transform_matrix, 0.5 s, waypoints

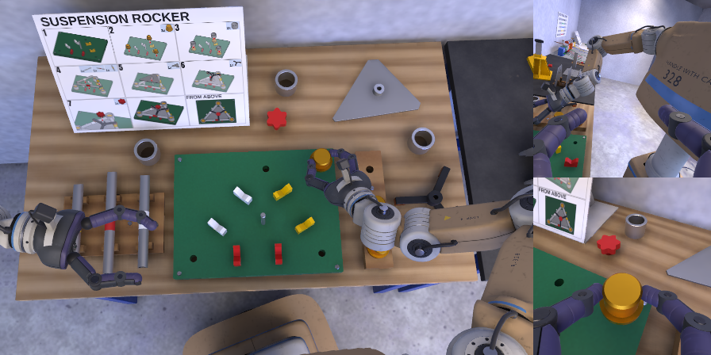R 458 -290 108, 81 7 -58, 9 -100 0, 33, tips 0 -25 146, 0 24 146. L 347 83 394, -49 -87 -7, -83 45 33, 72, tips 0 45 146, 0 -44 147. Base. Camera 175 -52 1159, 26 -10 -96, -36 -93 0
right matrix: 0.574 0.086 0.814 0.458 0.053 -0.996 0.068 -0.290 0.817 0.004 -0.576 0.108; gripper: 0.033; thumb: 0.000 -0.025 0.146; index: 0.000 0.024 0.146
left matrix: 0.255 -0.832 -0.493 0.347 -0.221 0.447 -0.867 0.083 0.942 0.330 -0.070 0.394; gripper: 0.072; thumb: 0.000 0.045 0.146; index: 0.000 -0.044 0.147
base: 0.000 0.000 0.000

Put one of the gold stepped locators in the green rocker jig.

right matrix: 0.565 0.180 0.805 0.496 0.102 -0.984 0.149 -0.189 0.819 -0.002 -0.574 0.091; gripper: 0.018; thumb: 0.000 -0.006 0.139; index: 0.000 -0.003 0.135
left matrix: 0.253 -0.832 -0.493 0.347 -0.220 0.447 -0.867 0.084 0.942 0.328 -0.070 0.394; gripper: 0.073; thumb: 0.000 0.046 0.145
